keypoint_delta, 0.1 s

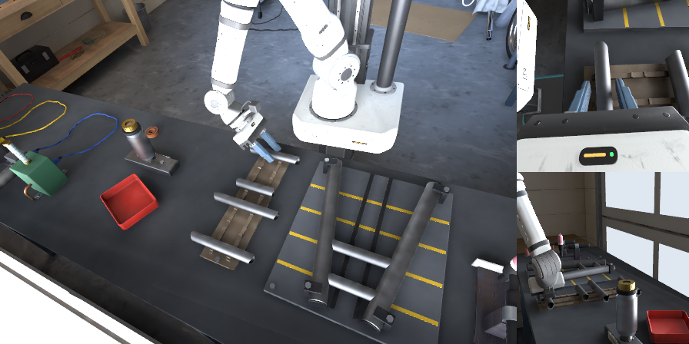R -45 664 624, 60 71 -36, -42 -9 -90, 41. Camera 696, -10 76 64, 99 13 0

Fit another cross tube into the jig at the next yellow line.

R500500500489498476511503523
